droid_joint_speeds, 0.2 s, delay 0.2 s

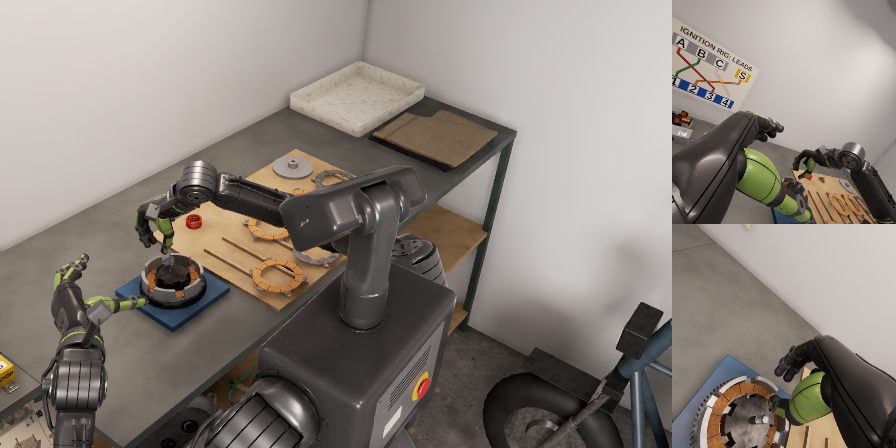R joints 64 32 -49 93 39 -90 43, 597 -181 115, 1 -1 -100, 100 -4 1, 24, tips 15 27 124, 24 66 125, 7 67 125, -10 40 66, -22 39 59. L joints 23 46 -3 140 65 -50 80, 408 108 304, 16 -96 -24, -97 -10 -24, 96, tips 15 12 123, 21 -106 124, 4 -106 125, -13 -107 122, -28 -104 102. Torso joints 381. Base. Camera -335 732 1107, 40 -71 -58, -84 -54 9

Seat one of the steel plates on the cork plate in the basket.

[0.01, -0.01, 0.00, -0.01, 0.01, -0.02, 0.00, 0.74, 0.000, 0.000, 0.000, 0.000, 0.000, 0.000, 0.000, 0.000, 0.000, 0.000, 0.000, 0.000, 0.000, 0.000, 0.000, 0.00, 0.00, 0.00, 0.00, 0.00, 0.00, 0.00, 0.00, 0.000, 0.000, 0.000, 0.000, 0.000, 0.000, 0.000, 0.000, 0.000, 0.000, 0.000, 0.000, 0.000, 0.000, 0.000, 0.000, 0.000, 0.000, 0.00]
